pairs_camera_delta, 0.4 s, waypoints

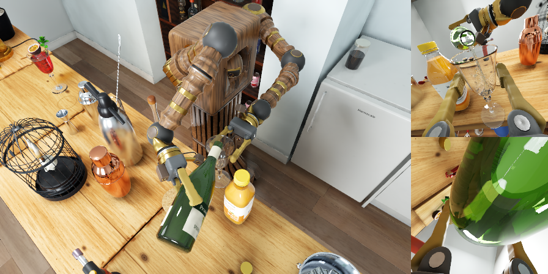R -36 167 645, 42 83 -37, 23 -49 -84, 90. L 56 41 819, -63 64 -43, -77 -48 41, 65. Camera 1828, -4 -61 -79

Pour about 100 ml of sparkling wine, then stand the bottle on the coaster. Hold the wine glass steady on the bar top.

R: position x=+1 y=-3 z=-1 rotation rx=-0.1 ry=+0.0 rz=+0.0 grip=-31 | L: position x=+1 y=+0 z=+0 rotation rx=+0.1 ry=+0.0 rz=-0.1 grip=-1
